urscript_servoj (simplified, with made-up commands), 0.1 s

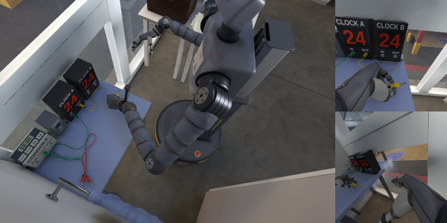R joints -16 19 23 106 79 -67 0, 417 -269 91, 5 81 -58, 100 -7 0, 96, tips 15 -12 123, 21 106 124, 4 106 125, -13 107 122, -28 104 102. L joints 33 40 -70 101 14 -32 94, 507 43 40, 4 -64 -77, -100 -6 0, 1, tips 16 -35 124, 16 -58 125, 7 -44 65, -10 -42 58, -21 -41 53. Torso joints 633. Base. Camera 232 559 1052, -2 -42 -91, -99 -14 9
right: servoj([-0.2728, 0.3323, 0.3990, 1.8554, 1.3773, -1.1649, -0.0045])
right: rq_move(0)
right: set_thumb([0.015, -0.012, 0.123])
right: set_index([0.021, 0.106, 0.124])
right: set_middle([0.004, 0.106, 0.125])
right: set_ring([-0.013, 0.107, 0.122])
right: set_little([-0.028, 0.104, 0.102])
left: servoj([0.5735, 0.6900, -1.2150, 1.7564, 0.2505, -0.5669, 1.6341])
left: rq_move(251)
left: set_thumb([0.016, -0.035, 0.124])
left: set_index([0.016, -0.058, 0.125])
left: set_middle([0.007, -0.044, 0.065])
left: set_ring([-0.010, -0.042, 0.058])
left: set_little([-0.021, -0.041, 0.053])
set_torso([0.633])
set_base([0.000, 0.000, 0.0000])

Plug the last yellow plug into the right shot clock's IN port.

left: servoj([0.5292, 0.6640, -1.1555, 1.7672, 0.1829, -0.6365, 1.6903])
left: rq_move(253)
left: set_thumb([0.016, -0.040, 0.123])
left: set_index([0.017, -0.055, 0.124])
left: set_middle([0.007, -0.045, 0.065])
set_base([0.000, 0.000, -0.0005])
